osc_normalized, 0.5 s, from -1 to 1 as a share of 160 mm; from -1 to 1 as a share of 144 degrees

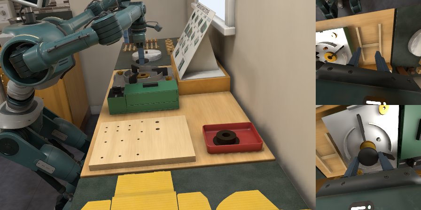R 450 -8 149, -1 0 -100, -8 -100 0, 57. L 404 217 193, -1 0 -100, 43 90 0, 41. Base. Camera 407 -1280 506, 7 91 -41, 99 -11 -8

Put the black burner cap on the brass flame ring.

[-0.023, 0.010, -0.201, 0.000, 0.000, 0.000, 0.15, 0.000, 0.000, 0.000, 0.000, 0.000, 0.000, 0.25, 0.000, 0.000, 0.000]
